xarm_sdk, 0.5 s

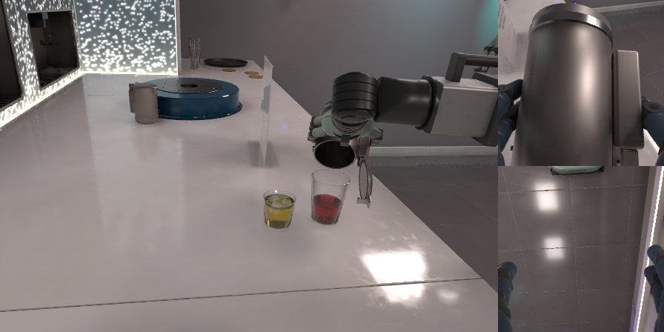R 567 16 304, 0 0 -100, 0 100 0, 126, tips 0 -75 146, 12 74 147, -12 74 147. L 343 557 184, 79 -33 -52, -38 -92 1, 102, tips 0 59 146, 12 -60 147, -12 -60 147. Camera -341 867 427, 90 -15 -40, -14 -99 5
right.set_servo_cartesian([567.5, 16.5, 304.0, -179.9, 0.0, 180.0])
right.set_gripper_position(850)
right.move_thumb(0.0, -74.9, 145.6)
right.move_index(11.5, 73.6, 146.7)
right.move_middle(-11.5, 73.6, 146.7)
left.set_servo_cartesian([343.4, 557.2, 184.4, 179.3, -58.6, -21.9])
left.set_gripper_position(689)
left.move_thumb(0.0, 59.4, 146.1)
left.move_index(11.5, -60.0, 147.0)
left.move_middle(-11.5, -59.8, 147.0)

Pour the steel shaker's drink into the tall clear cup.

right.set_servo_cartesian([567.5, 16.3, 304.0, -179.9, 0.0, 180.0])
left.set_servo_cartesian([347.9, 555.3, 183.9, 179.7, -54.3, -22.3])
left.set_gripper_position(591)
left.move_thumb(0.0, 23.3, 144.3)
left.move_index(11.5, -27.1, 147.0)
left.move_middle(-11.5, -27.5, 147.0)
